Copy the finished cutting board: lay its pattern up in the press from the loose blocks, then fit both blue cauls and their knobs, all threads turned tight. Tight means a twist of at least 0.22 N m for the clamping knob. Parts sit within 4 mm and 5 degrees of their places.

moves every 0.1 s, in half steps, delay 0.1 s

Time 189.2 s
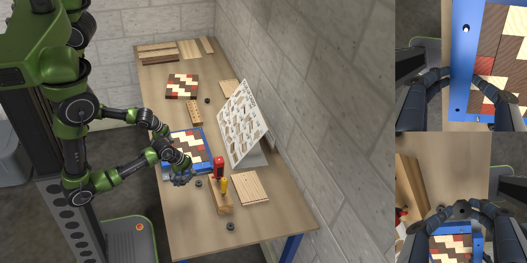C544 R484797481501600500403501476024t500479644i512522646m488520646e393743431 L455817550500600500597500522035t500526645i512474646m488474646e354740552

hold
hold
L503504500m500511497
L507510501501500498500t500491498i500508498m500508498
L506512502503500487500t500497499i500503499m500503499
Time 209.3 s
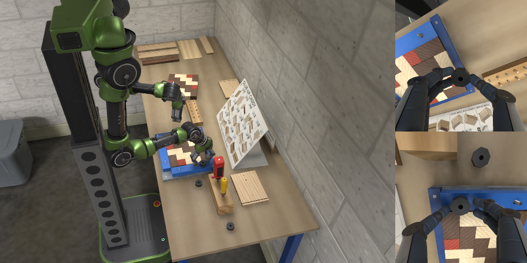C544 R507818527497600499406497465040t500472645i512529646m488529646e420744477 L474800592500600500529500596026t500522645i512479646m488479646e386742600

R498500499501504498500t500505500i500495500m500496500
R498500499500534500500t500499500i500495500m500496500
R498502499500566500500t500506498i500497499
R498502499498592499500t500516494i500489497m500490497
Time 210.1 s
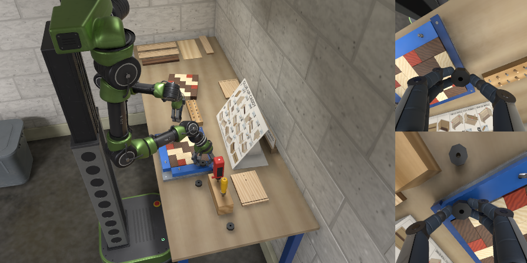C544 R507818526499600500404499527025t500478645i512519646m488521646e424744478 L474800592500600500529500596026t500522645i512479646m488479646e386742600

R498498499498610499500
R498496499500610500500
R498500499500500500500
Rt500522491i500487495m500479492
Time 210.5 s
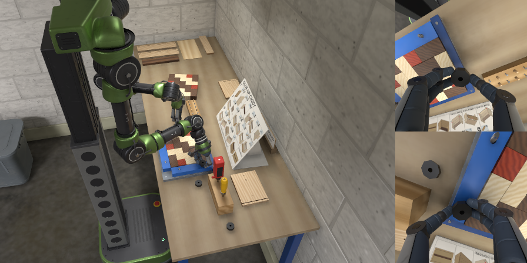C544 R506818525500600500441500581024t500479644i512518645m488523646e432745484 L474800592501600500529500596026t500522645i512479646m488479646e386742600

hold
hold
hold
Rt500520492m500480493
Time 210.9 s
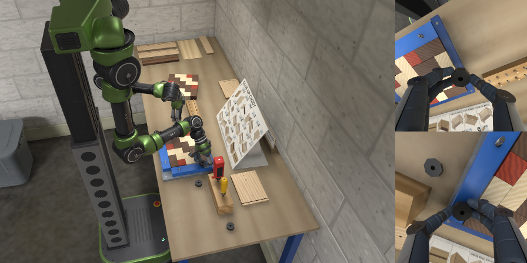C544 R507818525500600500430500571024t500479644i512519645m488522646e430745483 L474800592501600500529500596026t500522645i512479646m488479646e386742600

R499498502t500510497i500493498m500490497
Rt500499500i500500501m500500501
Rt500498500i500502500m500502500
R500498500t500498500i500503500m500503500
R500498500t500497500i500504500m500504500
Ri500503500m500503500
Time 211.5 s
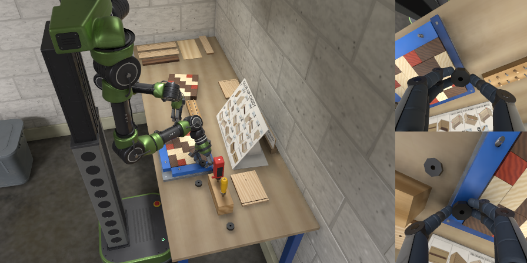C544 R507818526500600500429500570030t500476645i512522646m488525646e431745482 L474800592500600500529500596026t500522645i512479646m488479646e386742600

Rm500501500
Rt500498500i500503500m500501500
Rt500498500i500504500
Rt500498501i500503500
Rt500496501i500505500m500503500
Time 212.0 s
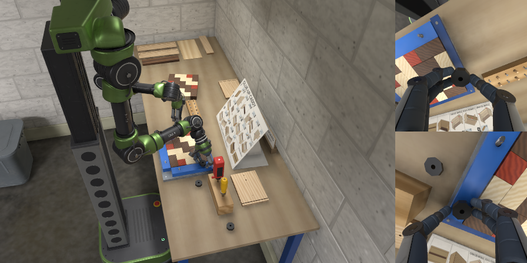C544 R507818526500600500429500570037t500473645i512527646m488527646e430745483 L474800592500600500529500596026t500522645i512479646m488479646e386742600

R498496499t500498500i500502500m500501500
R498484499t500495500i500504500m500504500
R497464500
R485460493500510500500
R463470483500522500500t500499500
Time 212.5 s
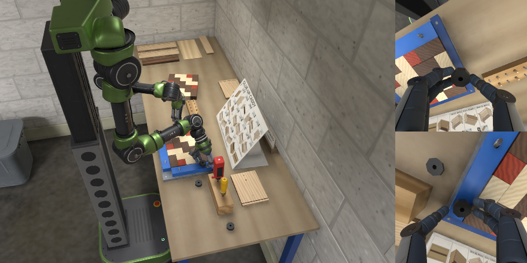C544 R507815526500600500429500570045t500468645i512530646m488530646e430745482 L474800592500600500529500596026t500522645i512479646m488479646e386742600

R446484459500546500500
R439492435500568500500
R461500415500584500500
R498506403499590502500
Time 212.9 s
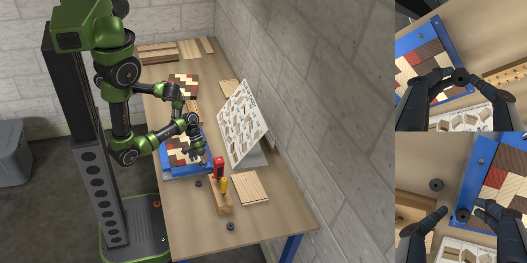C544 R499811520500600500448500585047t500467645i512531646m488532646e425744478 L474800592500600500529500596026t500522645i512479646m488479646e386742600

R525518415499574502500
R532532441499550502500
R522532469497526500500
hold
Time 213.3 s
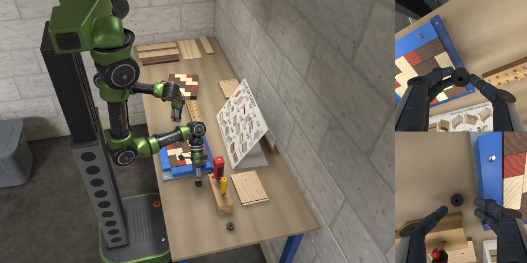C544 R500814505500600501492499600047t500467645i512531646m488532646e425745480 L474800592501600500529500596026t500522645i512479646m488479646e386742600

R503504497
hold
hold
R498500499
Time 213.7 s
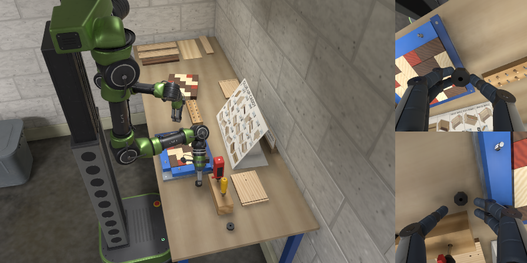C544 R502817503500600500496500600047t500467645i512531646m488532646e426745482 L474800592500600500529500596026t500522645i512479646m488479646e386742600

hold
hold
hold
R498504499m500499500
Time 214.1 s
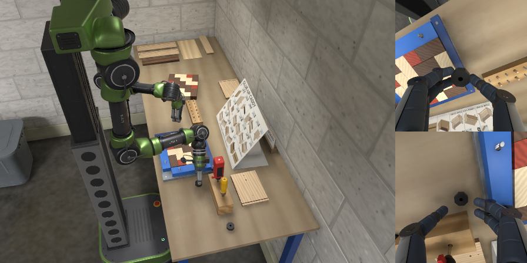C544 R502817503500600500496500600047t500467645i512531646m488532646e426745482 L474800592500600500529500596026t500522645i512479646m488479646e386742600

R496526499501506498500t500502500i500499500m500498500
R496550499501510498500t500510498i500493499m500493499
R496560499t500505500i500496500m500495500
R498552499t500507500i500493500m500492500
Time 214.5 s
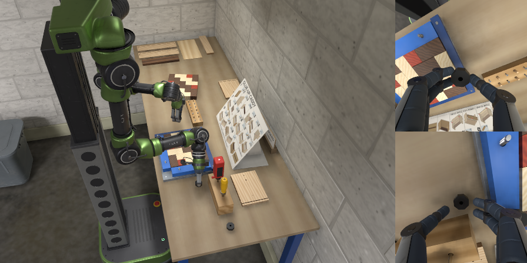C544 R502822503500600500500500600039t500472644i512528646m488528646e427745482 L474800592501600500529500596026t500522645i512479646m488479646e386742600

R498534499t500501500i500499500m500499500
R498518499t500511497i500492498m500492498
Rt500503501i500496501m500496501
Rt500499501i500501501m500497501
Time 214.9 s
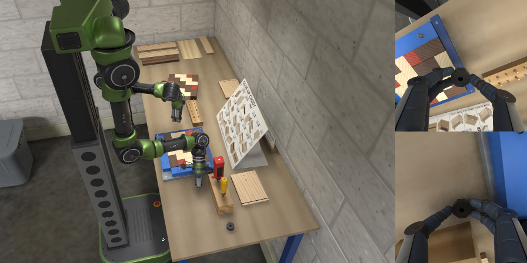C544 R502828503500600500501500600028t500478644i512524645m488523646e429745483 L474800592500600500529500596026t500522645i512479646m488479646e386742600

Rt500504499i500496499m500496499
R498494499t500516494i500488496m500489496
R498470499t500522491i500483494m500485494
R496440502500496500500t500516494i500488496m500488496
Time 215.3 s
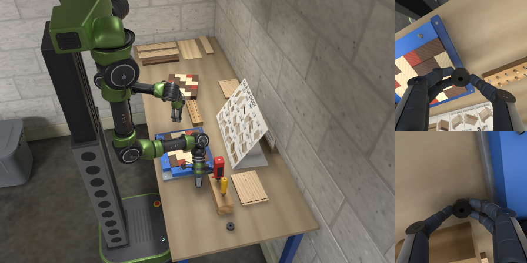C544 R502828503500600500501500600026t500479644i512523646m488521646e429745483 L474800592500600500529500596026t500522645i512479646m488479646e386742600

R485416509500470500500t500517494i500485496m500486495
R473406517500440500500t500518493i500484495m500484495
R461424523500412500500t500521492i500481494m500482494
R456448526500398500500t500523490i500480493m500480493
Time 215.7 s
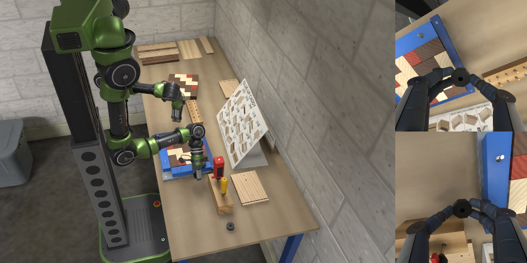C544 R499814505500600500478500598025t500480644i512523646m488521646e423744479 L474800592500600500529500596026t500522645i512479646m488479646e386742600

R453474526500390500500i500479493
R453486529500388500500
R453494529501386498500t500523490
R453496529501386498500
